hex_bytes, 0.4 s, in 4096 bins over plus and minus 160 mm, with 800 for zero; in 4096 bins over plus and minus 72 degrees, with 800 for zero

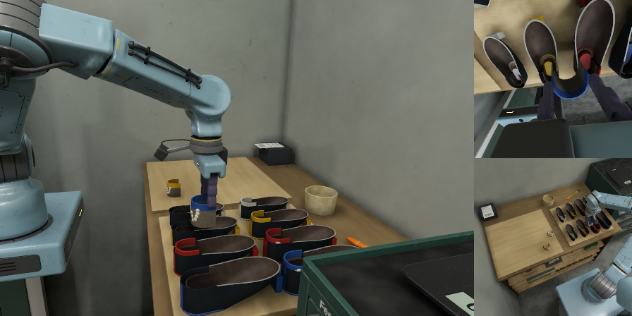R -60 265 652, -1 100 0, 32 0 -95, 51. Camera 416, 1 28 96, 100 -3 0

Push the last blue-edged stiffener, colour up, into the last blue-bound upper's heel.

6E3CF98238068018215C8
